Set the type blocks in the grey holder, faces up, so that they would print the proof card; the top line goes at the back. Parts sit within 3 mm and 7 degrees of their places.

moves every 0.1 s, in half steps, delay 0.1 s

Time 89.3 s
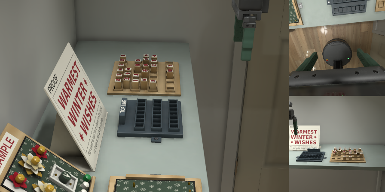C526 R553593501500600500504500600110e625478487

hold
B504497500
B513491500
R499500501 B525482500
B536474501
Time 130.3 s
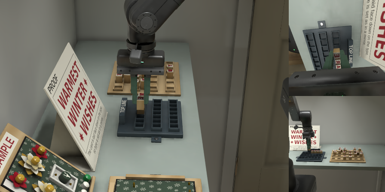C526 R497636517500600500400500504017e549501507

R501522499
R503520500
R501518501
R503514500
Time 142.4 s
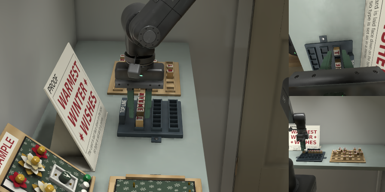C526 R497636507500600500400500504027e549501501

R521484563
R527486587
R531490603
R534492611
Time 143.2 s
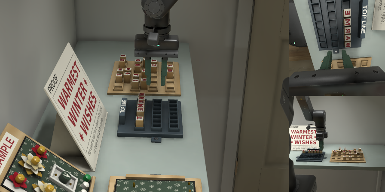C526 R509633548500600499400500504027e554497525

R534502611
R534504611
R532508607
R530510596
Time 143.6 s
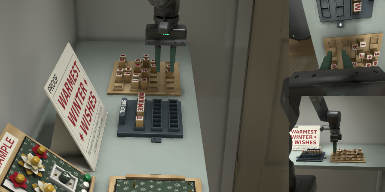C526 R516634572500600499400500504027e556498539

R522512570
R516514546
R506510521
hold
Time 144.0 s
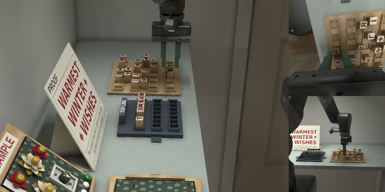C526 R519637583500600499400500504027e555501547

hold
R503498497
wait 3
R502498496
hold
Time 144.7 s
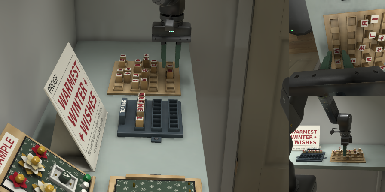C526 R519637583500600500400500504027e555501547

hold
hold
R501514499
R503528497
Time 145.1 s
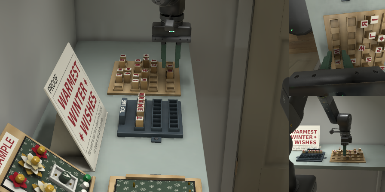C526 R519638583500600500400500504027e555502547

R503528497
R501518499501500501483
hold
R501502499
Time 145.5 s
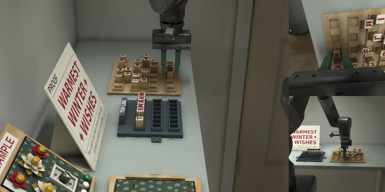C526 R519643583500600500400500504017e552504548

R501500499
hold
R501500499500500500493
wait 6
R501486499
R501472499
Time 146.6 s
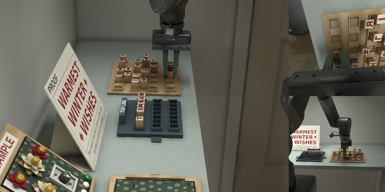C526 R519642583500600500400500504017e552504548

R501456499
R502450496
R498458483
R494472462
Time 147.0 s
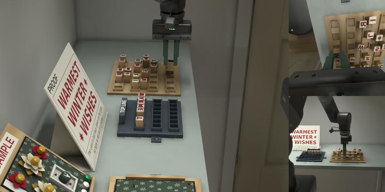C526 R519633581500600500400500504017e558499544

R485482432
R477484406
R475490386
R475496380
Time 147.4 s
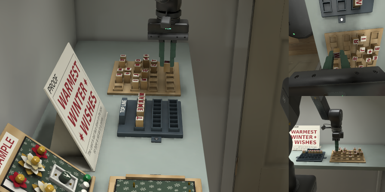C526 R514630563500600501400500504017e558495533

R476502385
R476506396
R482512420
R489516447
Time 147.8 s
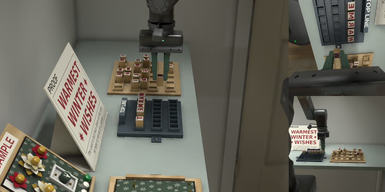C526 R509631542500600501400500504017e556495521

R496512476
hold
R503498500
hold
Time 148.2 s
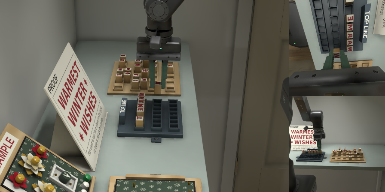C526 R509633539500600500400500504017e554496519

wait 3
R500500503
hold
hold
R501498499
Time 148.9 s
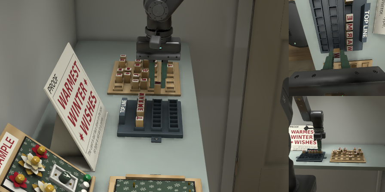C526 R508633539500600500400500504017e554496519

hold
R501504499
R503516497
R504524499
R503524500
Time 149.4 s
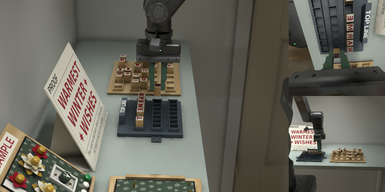C526 R509636539500600500400500504017e552498519

R501520501
R501518499
R501516499
R501514499
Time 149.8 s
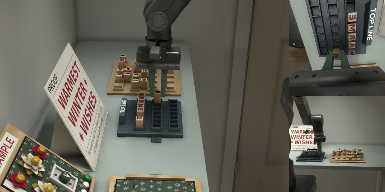C526 R509641539500600500400500504017e549501520

R501510501
hold
hold
hold
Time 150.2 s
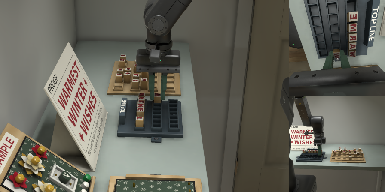C526 R508642539500600500400500504017e548501520

R501498499500500500510
hold
hold
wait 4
R503480500
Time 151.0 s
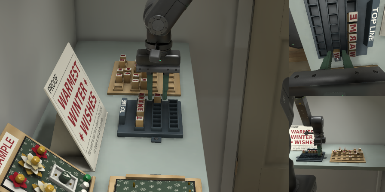C526 R508642539500600500400500504027e548501520

R501462501
R497462514
R491474534
R480484560
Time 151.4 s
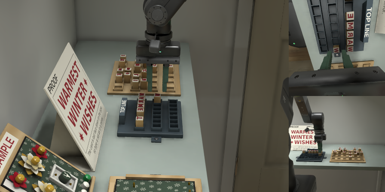C526 R507635542500600500400500504027e552498521

R472486584
R468490600
R466492607
R466496609
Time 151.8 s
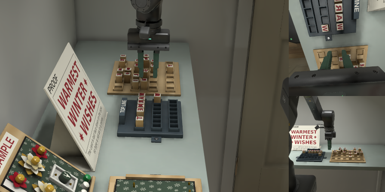C526 R500633562500600500400500504027e550501533

R466496609
R465498608
R465500608
R465502608
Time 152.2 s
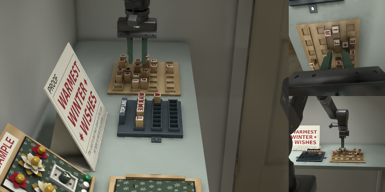C526 R493633585500600500400500504027e546509546

R465504608
R466508601
R471510591
R477512569
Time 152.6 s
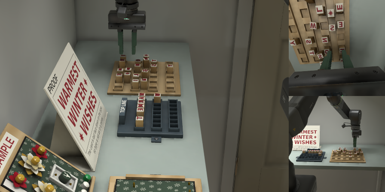C526 R485635607500600500400500504027e541521558

R486514543
R494508520
hold
hold
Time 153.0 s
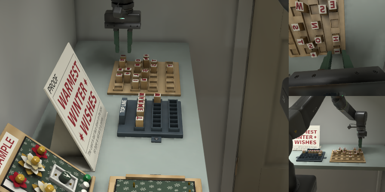C526 R483637614500600500400500504027e540526562

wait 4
R502498496
hold
hold
hold
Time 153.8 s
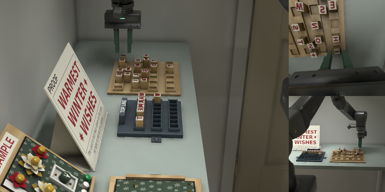C526 R483637613500600500400500504027e540526561

R501512499
R501526499
R501528499
R501518499500500500483
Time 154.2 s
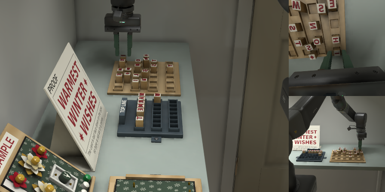C526 R483641613500600500400500504027e538528562

R501508499
R501504499
hold
hold
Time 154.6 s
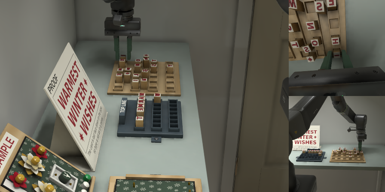C526 R483643613500600500400500504017e538529562

hold
hold
R501496499500500500493
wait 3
R503486497
R503470497
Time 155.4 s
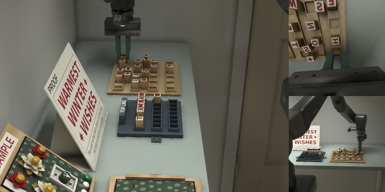C526 R483643613500600500400500504017e538529562

R501454499
R502450496
R508460482
R514474462
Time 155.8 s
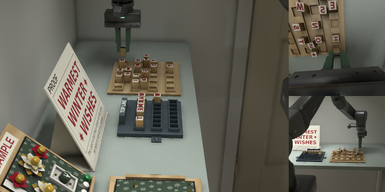C526 R483634613500600500400500504017e541523560

R520484434
R529486409
R535488392
R539492384
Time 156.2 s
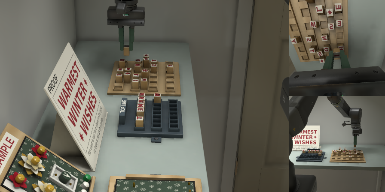C526 R488631598500600500400500504017e545512550

R539494381
R539496381
R539496381
R539498381
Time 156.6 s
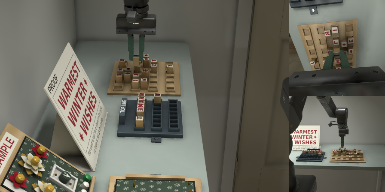C526 R496630573500600500400500504017e550502536

R539500381
R539504384
R537506391
R532506400
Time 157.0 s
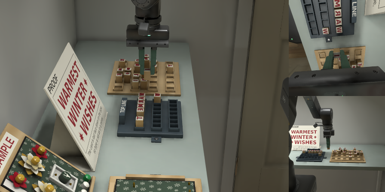C526 R504630548500600500400500504017e554497523

R525510424
R517512451
R509508478
R504502493
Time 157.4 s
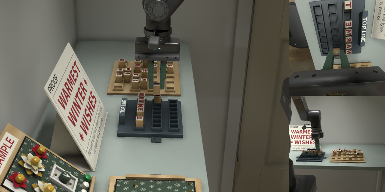C526 R508633534500600500400500504017e554496516

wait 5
R501500501
hold
hold
hold
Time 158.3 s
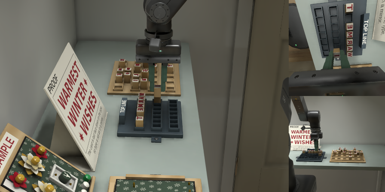C526 R508633534500600500400500504017e554496516

R503510500
R503520500
R501524499
R503522500
R503520500
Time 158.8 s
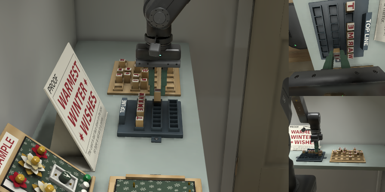C526 R508637533500600500400500504017e551499516

R503518500
R501516499
R500512500
R501508501
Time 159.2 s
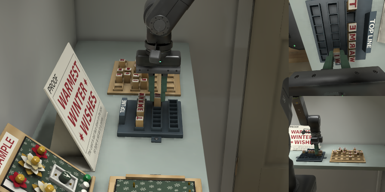C526 R508641533500600500400500504017e548501516

hold
hold
R503498500501500501510
R503496500
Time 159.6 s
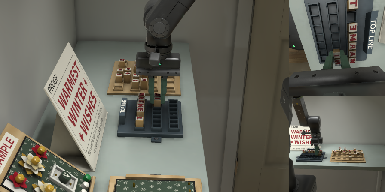C526 R508642533500600500400500504017e548501516

R503496500500500500500
hold
hold
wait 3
R500480500
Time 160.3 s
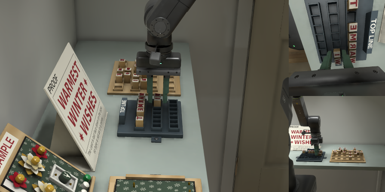C526 R508641533500600500400500504027e548501516

R500464503
R500464514
R496474531
R487482556
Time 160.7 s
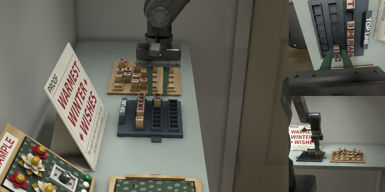C526 R508635537500600500400500504027e553497518

R482486580
R480490596
R479492603
R479496603
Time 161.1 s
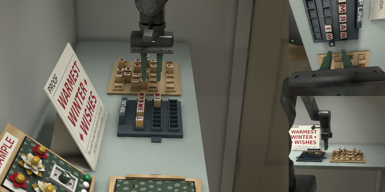C526 R503633556500600499400500504027e551499529

R477498604
R477500604
R479504603
R479508597
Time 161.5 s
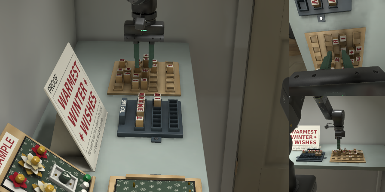C526 R498633578500600499400500504027e548505542

R482510589
R487514565
R492516541
R497510520
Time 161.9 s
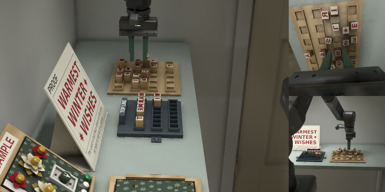C526 R495636593500600499400500504027e545512551

hold
hold
hold
hold
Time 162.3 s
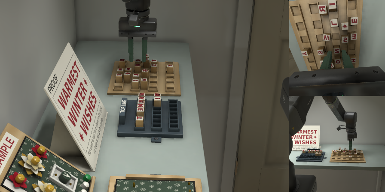C526 R495637594500600500400500504027e545513551

hold
R502498496
hold
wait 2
R501514499
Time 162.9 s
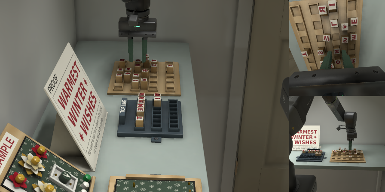C526 R495637594500600500400500504027e545513551

R501528499
R501528499
R500516497500500500483
R503508497
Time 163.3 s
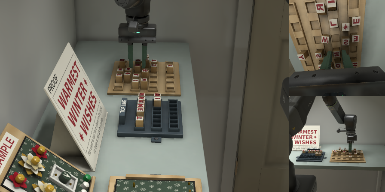C526 R495642594500600500400500504027e543516552

hold
R501500499
hold
hold
R501498499501500501493
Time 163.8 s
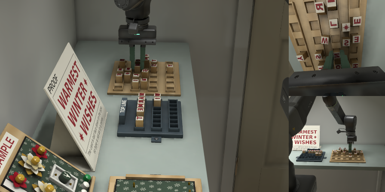C526 R495643593500600500400500504017e542516552

hold
hold
R503486497
R503472497
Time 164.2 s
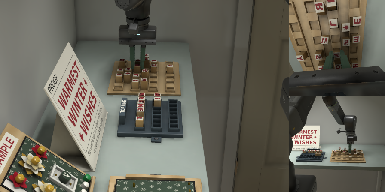C526 R495642593500600500400500504017e543515552

R501456499
R502450496
R505458482
R509472463
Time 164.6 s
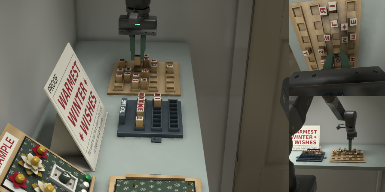C526 R495633592499600500400499504017e547510549

R514482437
R519486413
R521490394
R524492386499500499500
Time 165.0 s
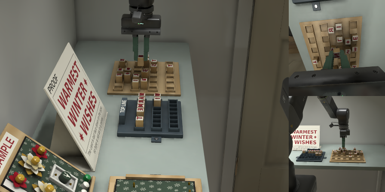C526 R498630575499600501400499504017e550503539

R526494385
R526496385
R526500385
R524502386
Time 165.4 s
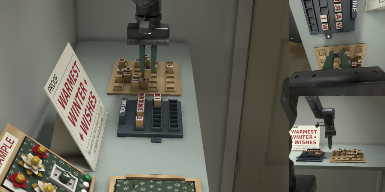C526 R503630551500600500400500504017e553497526

R523504393
R521508403
R516512427
R511512454
